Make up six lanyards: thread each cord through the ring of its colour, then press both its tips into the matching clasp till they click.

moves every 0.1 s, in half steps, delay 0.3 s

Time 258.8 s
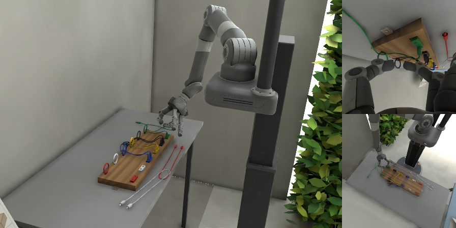C522 R497694693445572458561500421018t500478658i530625657m500520660r470625657e556550704

R476508533517446490500
R476508533516446492500
R476508533518446494500e441522472
R476510533519446496500e447520471
R478508534521446499500e450516470
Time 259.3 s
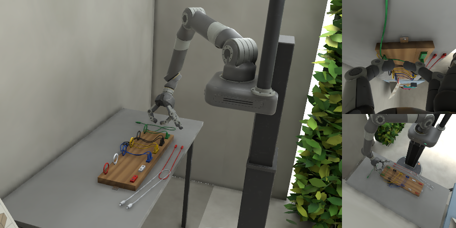C522 R492696703479583449593500462018t500478658i530625657m500520660r470625657e530552696

R476508531518446500500e447516463
R476508533520446501500e445518462
R476510533520446503500e447514457
R478510532519448507500e450512457
R478508532519448508500e455506456
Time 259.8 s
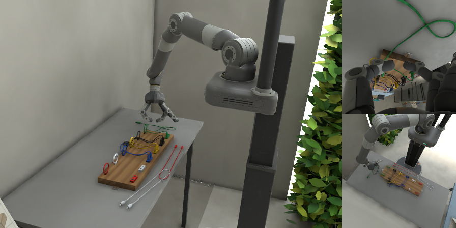C522 R486698712503591458600501508018t500478658i530625657m500520660r470625657e515558687

R478506534519446508500e463506465
R476508533516446510500e470506468
R478510532514446511500e479502475
R478508534513446515500e482502479
R480508534513448515500
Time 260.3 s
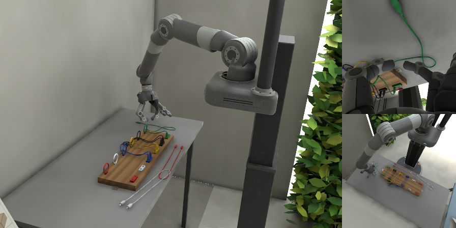C522 R479701723514597482579500561018t500478658i530625657m500520660r470625657e503561677

R477508536511452515500
R474506539509456514500e506508510
R475508537505466514500e508514510
R478506532502478509500
R484504523501490504500
